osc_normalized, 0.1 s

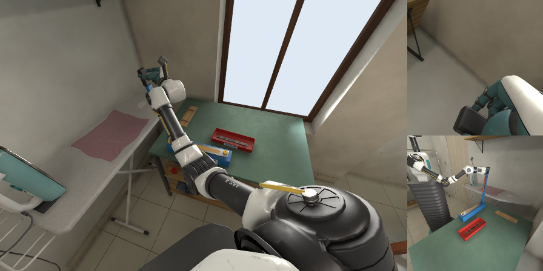R 759 -180 493, 77 63 -10, 64 -77 0, 18, tips 16 23 124, 16 70 125, 7 44 63, -10 41 57, -21 41 52. Base. Head -33 46. Camera 62 -45 793, 58 -37 -73, -54 -84 0

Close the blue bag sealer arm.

[-0.110, -0.099, 0.009, -0.070, 0.073, -0.003, 0.92, 0.000, 0.000, 0.000, 0.000, 0.000, 0.000, 0.000, 0.000, 0.000, -0.006, 0.011, -0.005, 0.000, 0.000, 0.000, 0.000, 0.000, 0.000, 0.000, 0.000]
